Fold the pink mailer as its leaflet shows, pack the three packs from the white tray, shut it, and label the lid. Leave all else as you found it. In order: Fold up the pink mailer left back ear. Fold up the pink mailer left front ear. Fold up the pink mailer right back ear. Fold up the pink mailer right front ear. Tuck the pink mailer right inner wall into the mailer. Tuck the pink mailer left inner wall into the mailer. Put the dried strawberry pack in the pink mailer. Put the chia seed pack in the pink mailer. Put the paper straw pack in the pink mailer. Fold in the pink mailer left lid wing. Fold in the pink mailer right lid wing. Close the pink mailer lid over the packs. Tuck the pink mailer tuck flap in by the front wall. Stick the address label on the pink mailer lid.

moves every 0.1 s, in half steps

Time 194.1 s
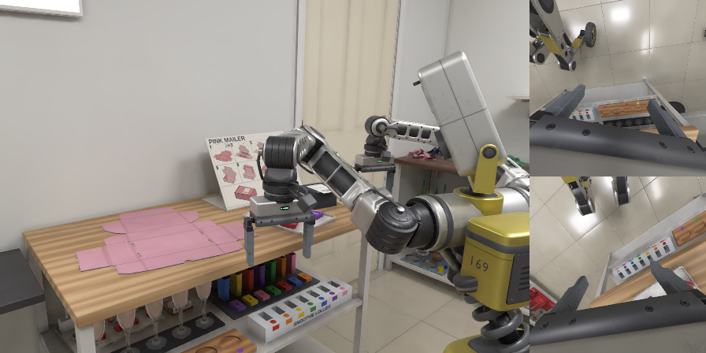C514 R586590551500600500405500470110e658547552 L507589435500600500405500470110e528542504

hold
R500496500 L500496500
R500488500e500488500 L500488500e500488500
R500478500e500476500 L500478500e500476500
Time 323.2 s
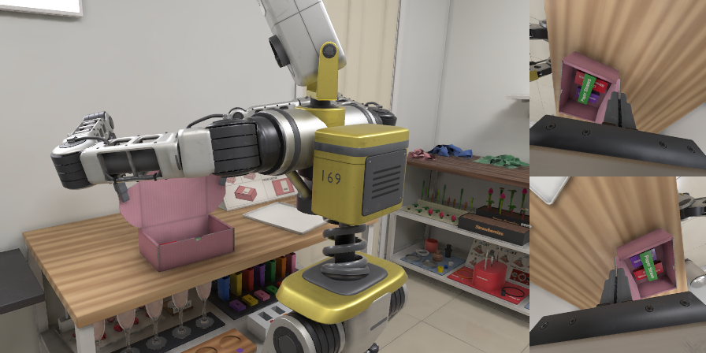C514 R468584560476597492533500406002e552521568 L405584518517597520425500566002e412540437

R504498485500540500500 L513500490500460500500
R503500486498540501500e501482497 L514500492500460500500
R502500484498540501500 L514500492499460498500
R501498482500540500500 L514500492499460498500
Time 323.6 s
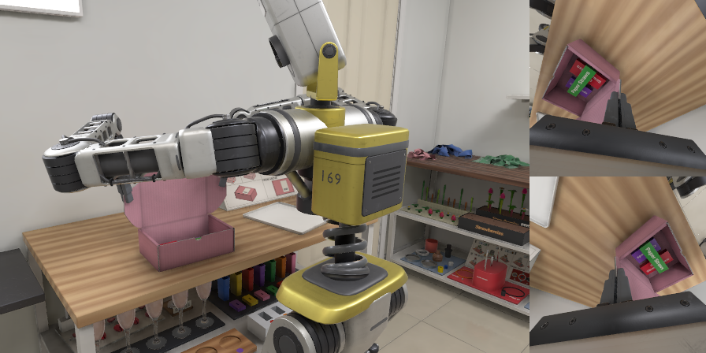C514 R468584557474597498508500400002e553517568 L408584516511597523411499545002e411541432

R499498483499540498500 L513500494500460500500
R497500484497540499500 L515500496500462500500
R498500486498540501500 L516500497500462500500
R497500484500540500500 L516500497500460500500
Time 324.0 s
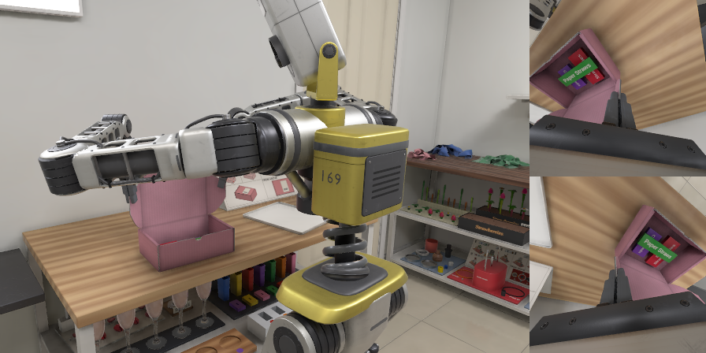C514 R468584553475597506476500403002e550515567 L411584515503597526401500514002e411541429

R494500485499540498500 L514500498499460498500
R494500485499540498500e474486490 L515500500499460498500
R494500485500540500500e473482488 L516500502500460500500
R492500486500538500500 L517500504500462500500
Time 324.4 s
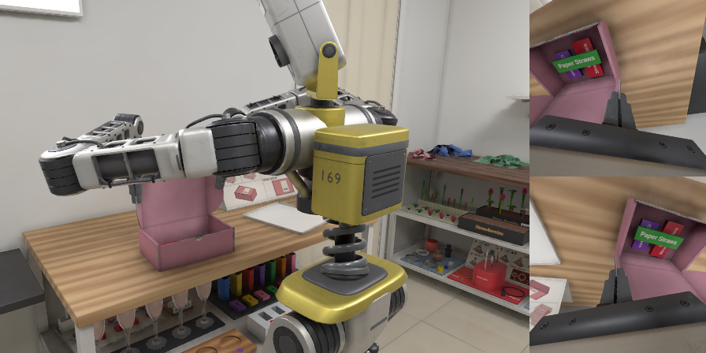C514 R467583550478597513449500414002e545512565 L415584515496597526401500485002e411541429

R490500487500538500500 L515500504500462500500
R490500487500540500500 L517502504500460500500e500496511
R491502484503538503500 L519502503505462502500
R495504483507536506500 L519504498509464505500
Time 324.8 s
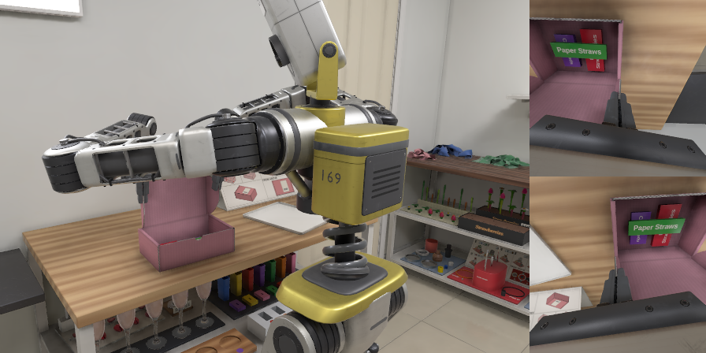C514 R465584547482596520427500432002e539511562 L418584515488596524409499458002e411541432

R498508479512532512500 L519508494517468508500
R503512477518526516500 L519514489523474512500
R507516475523518518500 L517518484528482514500
R510518478525510518500e472492481 L516520482529490516500
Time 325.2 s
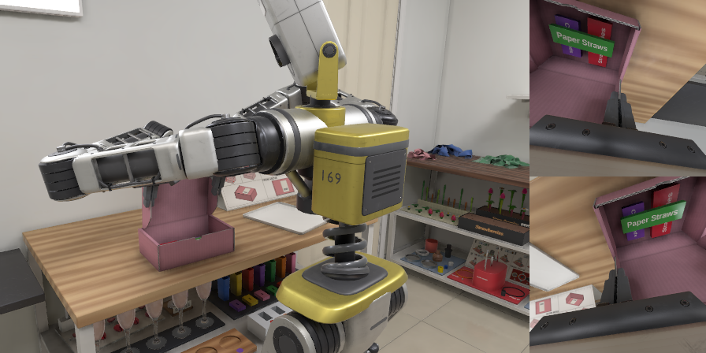C514 R465586543477591534416499446002e534510559 L422586514476591533418500442002e411544426

R513520479527504517500e471496482 L514522481528496519500
R514522481527500517500e469504483 L512524482528500519500
R513524484527498517500e463512479 L509526481528504519500
R513526486527498517500 L507528482526504519500
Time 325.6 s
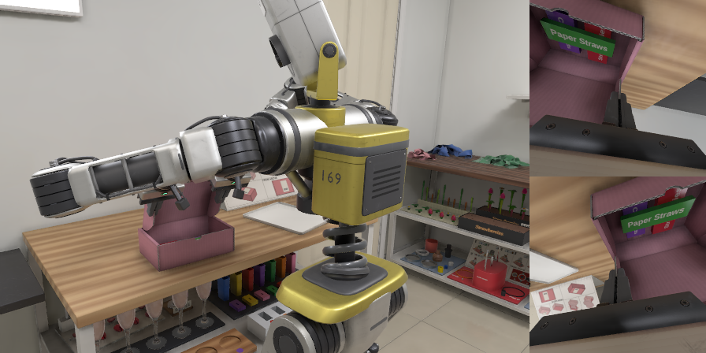C514 R468591538464576554415498447002e527510555 L425591509463576553419501441002e412549416

R513528486529498516500 L506528484526504519500
R512528488529496516500 L506530484526504519500
R509528490529498516500e456552473 L505530487526502519500
R507528491527500517500e465570480 L506532489526500519500
